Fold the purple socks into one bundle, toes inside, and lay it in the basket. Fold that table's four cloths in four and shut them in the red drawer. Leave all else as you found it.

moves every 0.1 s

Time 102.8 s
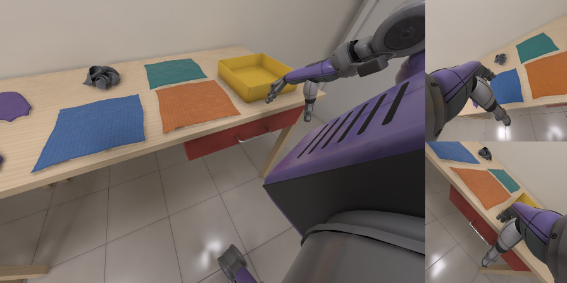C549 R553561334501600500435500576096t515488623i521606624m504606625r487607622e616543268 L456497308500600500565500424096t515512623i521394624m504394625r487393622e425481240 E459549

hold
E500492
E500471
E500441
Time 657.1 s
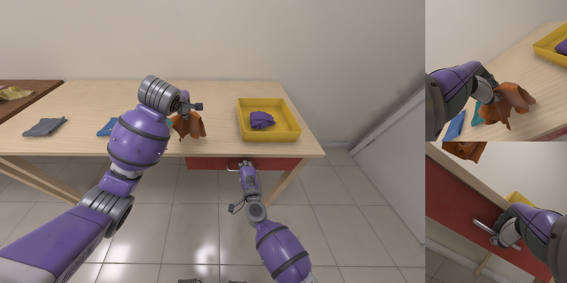C548 R533646337502571571501429571012t515534624i521560625m504561625r488560622e560607220 L476582358501597524498524403003t515462624i521445626m504445625r487450622e437587277 E500548

Rt502516495i500491497m500496498r500497500
Rt500502500i500497500m500495500
R500499500t499496501i500501501m500499501
Rt500506498i500501500m500501500r500498500
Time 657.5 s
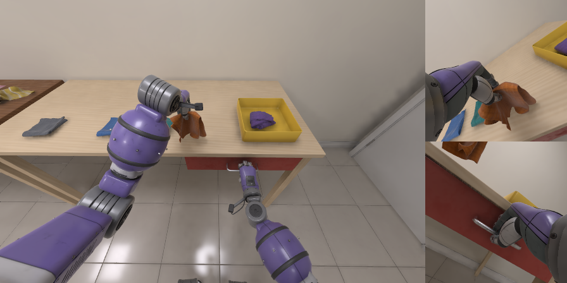C548 R533646336502571571501429571005t515536624i521556624m504557625r488557622e560607220 L476582358501597524498524403003t515462624i521445626m504445625r487450622e437587277 E500548

Rt502520492i500492496m500497497
Rt503526489i499488495m500495497
Rt503524489
Rt503522489i499491496m500497499
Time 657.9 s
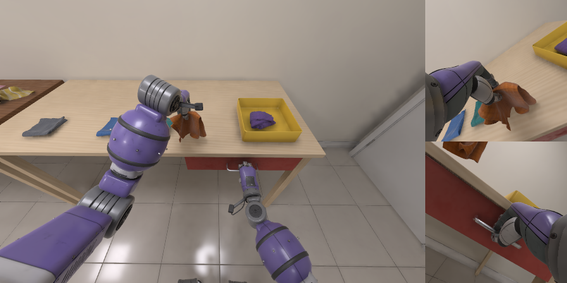C548 R533647336502571570501430571000t515542622i520552622m504554622r488556622e560607220 L476582358501597524498524403003t515462624i521445626m504445625r487450622e437587277 E500548

Ri500491496m500497499r500498500
Rt503520491m500498500
Rt502518492i500492497m500499500
Rt503522490i499490496m501498500
Rt503524488i499489495
Rt503525488i499488495m500497499r500498500
Rt503526488
Ri500488495
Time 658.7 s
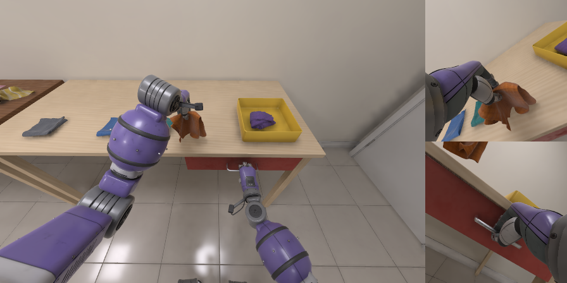C548 R533647336502571570501430571000t515542622i519551623m504551623r488553622e560607220 L476582358501597524498524403003t515462624i521445626m504445625r487450622e437587277 E500548

Rt504526487i501487494m500497499r501495498
hold
hold
Rt503527487
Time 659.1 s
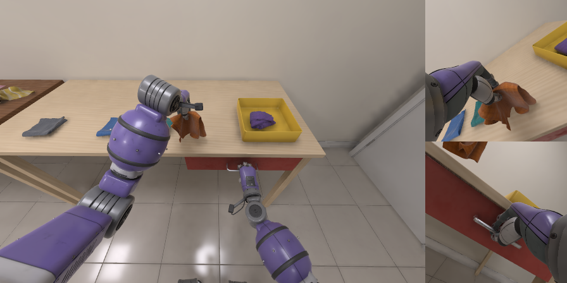C548 R533647336502571570501430571000t516542623i524550623m504550622r488551621e560607220 L476582358501597524498524403003t515462624i521445626m504445625r487450622e437587277 E500548

hold
Rt504527486
R499497499i496489495m501497499
R499497496
R500498492
R500498489t504528486i498487494m500497498r500496498
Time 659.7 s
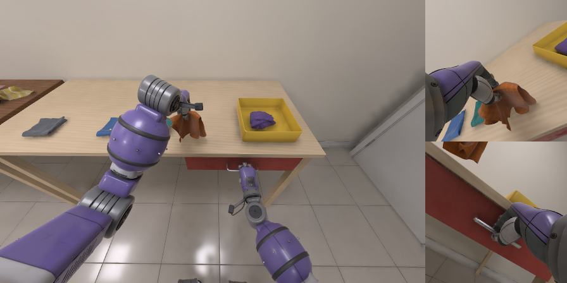C548 R533647335502571571501429571000t515543623i521552624m505551623r488553622e561606219 L476582358501597524498524403003t515462624i521445626m504445625r487450622e437587276 E500548

R500498484
R500498479i500485493
R500498475
R500498472
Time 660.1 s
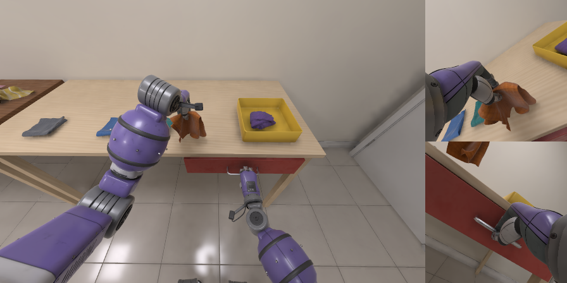C548 R533647330502571571501429571000t515544623i517552624m505551623r487553622e562606215 L476582358501597524498524403003t515462624i521445626m504445625r487450622e437587276 E500548

R500498471
R500498471
R500498470
R500498470
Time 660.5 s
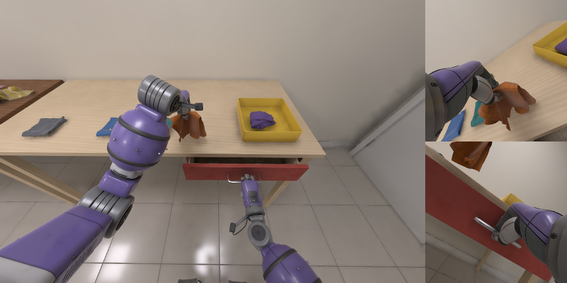C548 R533647320501571571501429571000t515544623i517553624m505551623r487553622e565604207 L476582358501597524498524403003t515462624i521445626m504445625r487450622e437587276 E500548

R501498470
R501498470
R501498470
R501498470
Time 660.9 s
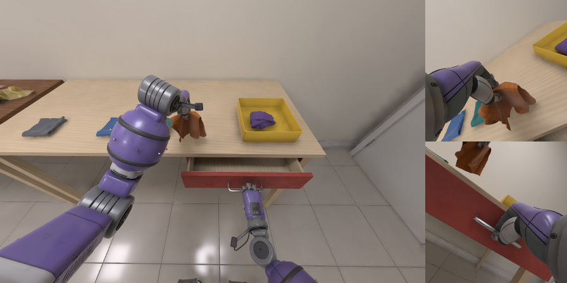C548 R533647310501571571501429571000t515544623i517553624m505551623r487553622e568601200 L476582358501597524498524403003t515462624i521445626m504445625r487450622e437587276 E500548

R501498471
R501498472
R501498474
R501498476
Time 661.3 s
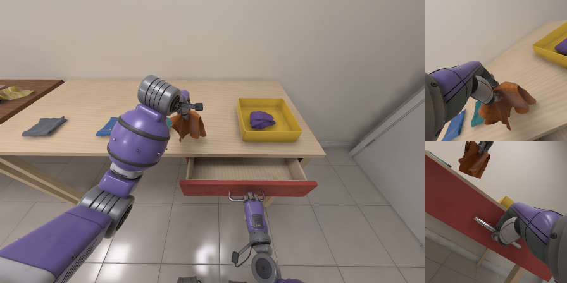C548 R532647301501571571501429571000t515544623i517553624m505551623r487553622e570598194 L476582358501597524498524403003t515462624i521445626m504445625r487450622e437587277 E500548

R501498481
hold
hold
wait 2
B499500500
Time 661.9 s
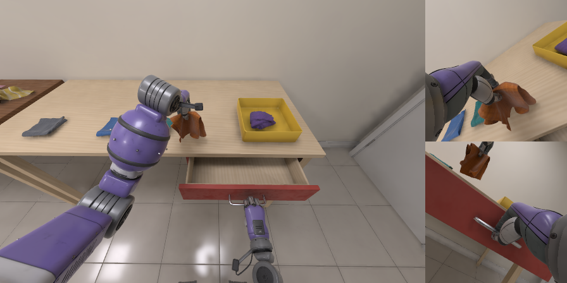C548 R532647298501571571501429571000t515544623i517553624m505551623r487553622e571597192 L476582358501597524498524403003t515462624i521445626m504445625r487450622e437587277 E500548

B497500500
B496500500
B495500500
B493500500
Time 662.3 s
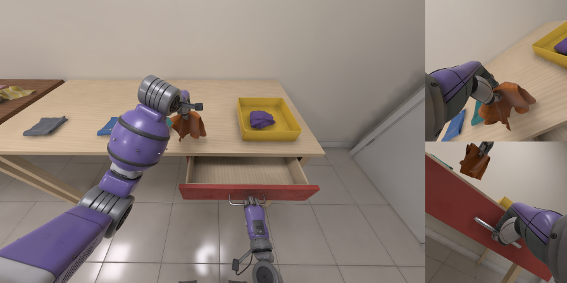C548 R532647298501571571501429571000t515544623i517553624m505551623r487553622e571597192 L476582358501597524498524403003t515462624i521445626m504445625r487450622e437587277 E500548

B491500500
B490500500
B490500500
B489500500
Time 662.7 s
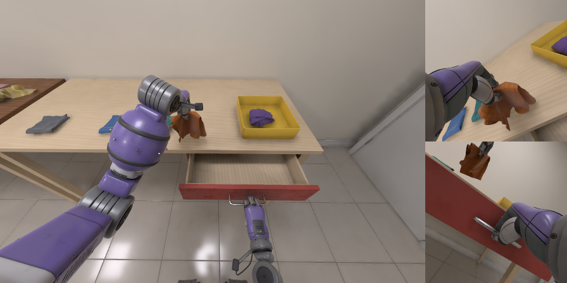C548 R532647298501571571501429571000t515544623i517553624m505551623r487553622e571597192 L476582358501597524498524403003t515462624i521445626m504445625r487450622e437587277 E500548

B488500500
B486500500
B485500500
B485501500
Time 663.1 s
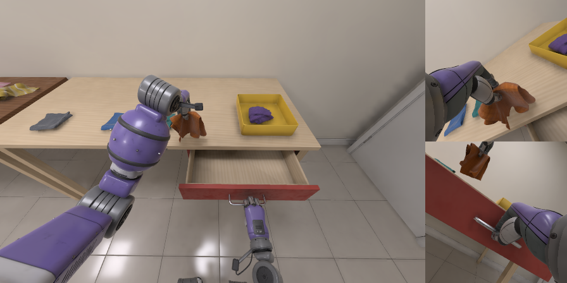C548 R532647298501571571501429571000t515544623i517553624m505551623r487553622e571597192 L476582358501597524498524403003t515462624i521445626m504445625r487450622e437587276 E500548

B484501500
B484500500
B484500500
B483500500
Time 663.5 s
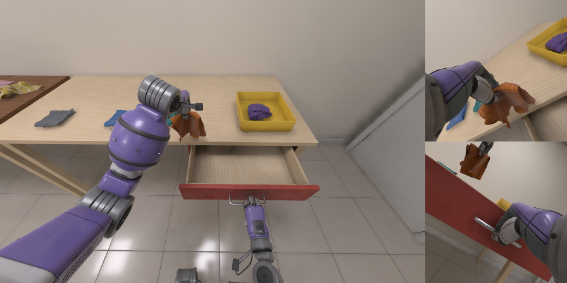C548 R532647298501571571501429571000t515544623i517553624m505551623r487553622e571597193 L476582358501597524498524403003t515462624i521445626m504445625r487450622e437587277 E500548

B483500500
B483500500
B483500500
B483500500
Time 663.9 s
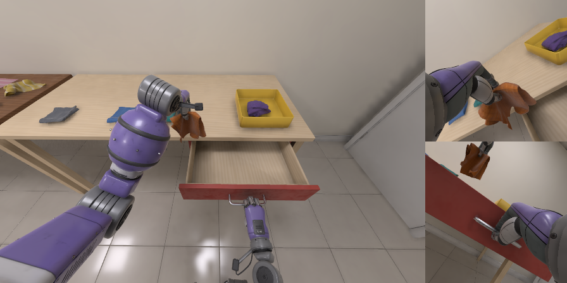C548 R532647298501571571501429571000t515544623i517553624m505551623r487553622e571597192 L476582358501597524498524403003t515462624i521445626m504445625r487450622e437587276 E500548

B484500500
B484500500
B485501500
B485501500
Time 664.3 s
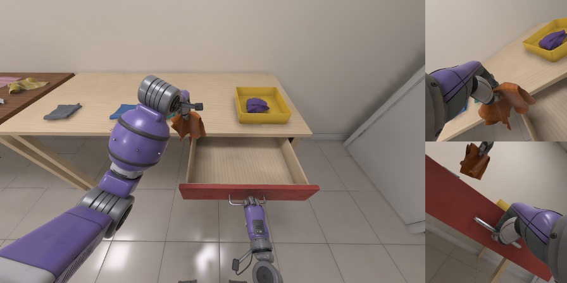C548 R532647298501571571501429571000t515544623i517553624m505551623r487553622e571597193 L476582358501597524498524403003t515462624i521445626m504445625r487450622e437587277 E500548

B486500500
B487500500
B488500500
B489500500
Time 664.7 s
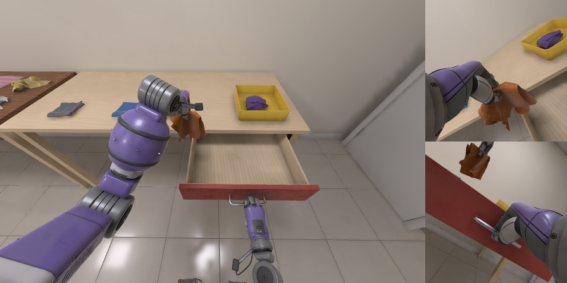C548 R532647298501571571501429571000t515544623i517553624m505551623r487553622e571597192 L476582358501597524498524403003t515462624i521445626m504445625r487450622e437587276 E500548

B490500500
B491500500
B492500500
B493500500
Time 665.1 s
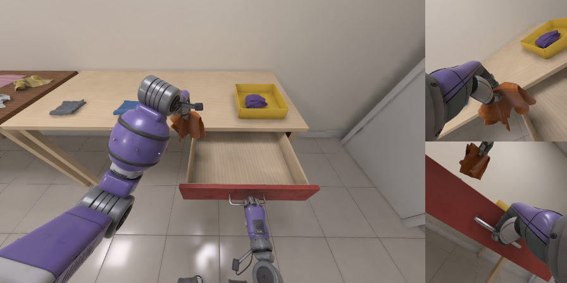C548 R532647298501571571501429571000t515544623i517553624m505551623r487553622e571597193 L476582358501597524498524403003t515462624i521445626m504445625r487450622e437587277 E500548

B495500500
B497500500
hold
B499500500
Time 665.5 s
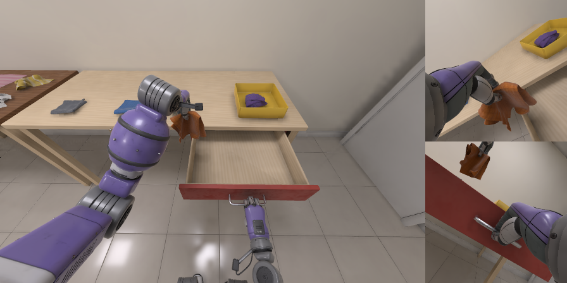C548 R532647298501571571501429571000t515544623i517553624m505551623r487553622e571597192 L476582358501597524498524403003t515462624i521445626m504445625r487450622e437587277 E500548

hold
hold
hold
R500500499500500500500
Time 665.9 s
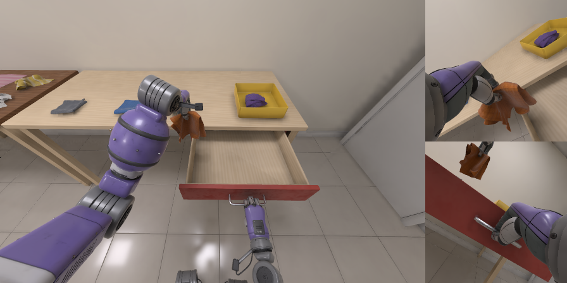C548 R532647298501571571501429571000t515544623i517553624m505551623r487553622e571597192 L476582358501597524498524403003t515462624i521445626m504445625r487450622e437587277 E500548

hold
Rm500496498
hold
hold
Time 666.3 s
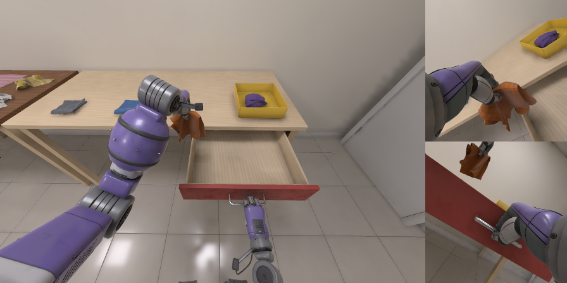C548 R532647298501571571501429571000t515544623i517552624m504550623r488552622e571597193 L476582358501597524498524403003t515462624i521445626m504445625r487450622e437587277 E500548

hold
hold
hold
hold
